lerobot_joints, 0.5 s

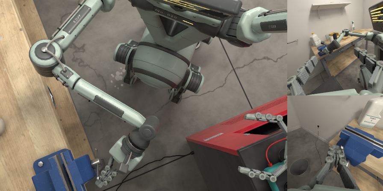R joints 106 13 -93 95 -135 99 96, 683 -13 968, 83 -29 -47, -33 -94 0, 0. L joints 169 10 135 102 67 115 -125, 428 279 1148, 22 -96 -14, -97 -22 -1, 116. Torso joints 226. Camera 484 44 1824, -11 -4 -99, -38 93 0
{"right_j1.pos": 106.5, "right_j2.pos": 13.1, "right_j3.pos": -92.8, "right_j4.pos": 95.1, "right_j5.pos": -135.2, "right_j6.pos": 99.4, "right_j7.pos": 95.6, "right_grip.pos": 0, "left_j1.pos": 168.8, "left_j2.pos": 9.6, "left_j3.pos": 134.7, "left_j4.pos": 102.1, "left_j5.pos": 66.9, "left_j6.pos": 115.2, "left_j7.pos": -125.3, "left_grip.pos": 100, "t1.pos": 226.4}

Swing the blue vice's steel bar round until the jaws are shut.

{"right_j1.pos": 123.4, "right_j2.pos": 18.9, "right_j3.pos": -108.3, "right_j4.pos": 110.2, "right_j5.pos": -117.3, "right_j6.pos": 102.0, "right_j7.pos": 115.4, "right_grip.pos": 0, "left_j1.pos": 168.8, "left_j2.pos": 9.6, "left_j3.pos": 134.7, "left_j4.pos": 102.2, "left_j5.pos": 66.9, "left_j6.pos": 115.2, "left_j7.pos": -125.4, "left_grip.pos": 100, "t1.pos": 226.9}
